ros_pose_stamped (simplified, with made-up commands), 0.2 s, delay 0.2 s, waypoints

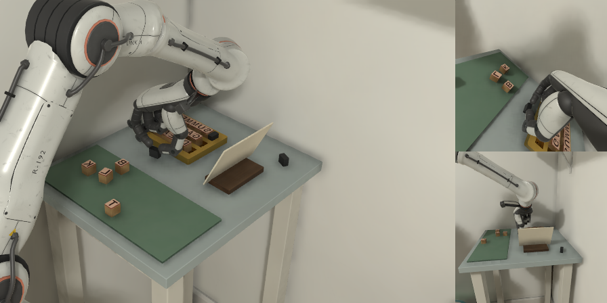R 635 110 26, 0 6 -100, 3 100 6, 5, tips 24 47 155, 25 86 157, 9 61 93, -14 58 83, -30 58 75. Camera -270 -539 769, 74 38 -55, 49 -87 6
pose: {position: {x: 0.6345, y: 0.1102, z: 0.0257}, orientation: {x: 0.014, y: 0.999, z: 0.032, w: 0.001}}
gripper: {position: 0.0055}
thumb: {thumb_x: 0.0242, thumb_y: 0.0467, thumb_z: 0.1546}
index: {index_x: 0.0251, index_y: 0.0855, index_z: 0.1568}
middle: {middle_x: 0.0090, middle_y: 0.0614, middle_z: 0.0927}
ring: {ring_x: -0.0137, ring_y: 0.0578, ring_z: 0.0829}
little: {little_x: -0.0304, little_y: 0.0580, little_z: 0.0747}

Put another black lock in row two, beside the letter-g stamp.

pose: {position: {x: 0.6426, y: 0.1031, z: 0.0795}, orientation: {x: 0.095, y: 0.995, z: 0.037, w: 0.002}}
gripper: {position: 0.0000}
thumb: {thumb_x: 0.0243, thumb_y: 0.0496, thumb_z: 0.1536}
index: {index_x: 0.0259, index_y: 0.0810, index_z: 0.1547}
middle: {middle_x: 0.0090, middle_y: 0.0624, middle_z: 0.0953}
ring: {ring_x: -0.0139, ring_y: 0.0591, ring_z: 0.0848}
little: {little_x: -0.0295, little_y: 0.0570, little_z: 0.0766}
